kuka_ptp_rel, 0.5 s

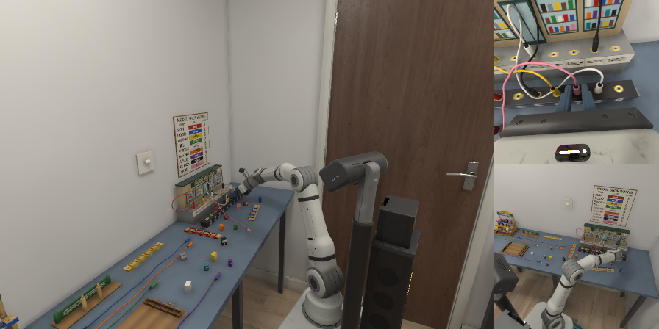R joints 26 18 92 53 40 -74, 697 -181 54, 75 21 -63, 26 -97 -1, 18. Torso joints 148. Base. Camera -205 836 622, 59 -76 -27, -79 -61 -1

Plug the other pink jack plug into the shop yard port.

PTP_REL {A1 1.02, A2 -1.73, A3 0.94, A4 -0.40, A5 1.24, A6 0.07}
GRIP(22.4)
